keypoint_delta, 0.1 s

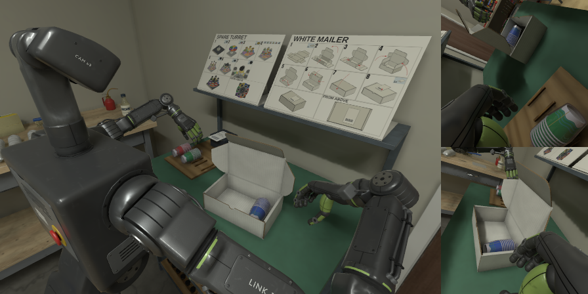R 232 455 444, -36 93 4, -32 -16 94, 43, tips 15 18 124, 21 76 125, 4 76 125, -12 76 122, -28 78 109. L -152 489 970, 28 94 18, -68 6 73, 61, tips 15 -8 124, 21 -84 126, 4 -84 125, -13 -85 121, -27 -87 109. Base. Camera 1501, -1 48 88, 100 1 0

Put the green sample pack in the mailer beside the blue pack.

R500500500499500505502501496t500500500i500500500m500501500r500500500l500500500 L500513501492500509509499491t500506500i500493500m500493500r500493500l500496499 B500500500
